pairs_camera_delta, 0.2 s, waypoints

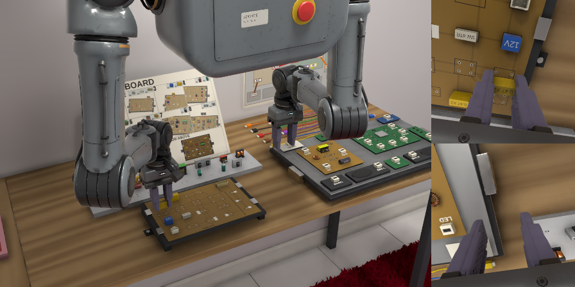R 208 -3 1535, 2 87 49, -90 23 -38, 42. L -143 160 1343, 2 87 49, -89 24 -38, 25. Base. Camera 840, -2 -87 -49

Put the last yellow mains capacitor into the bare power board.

R: position x=+0 y=+0 z=+0 | L: position x=+0 y=+6 z=+3 rotation rx=+0.0 ry=+0.2 rz=+0.1 grip=-25 | base forward=+0 left=+0 turn_left=+0.0
